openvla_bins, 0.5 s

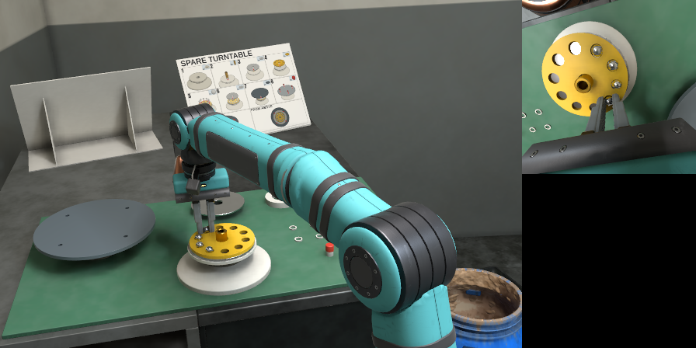R -118 111 1262, 6 91 40, -98 12 -15, 14. Camera 701, -5 -91 -41

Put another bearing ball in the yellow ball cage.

128 126 127 130 128 128 66
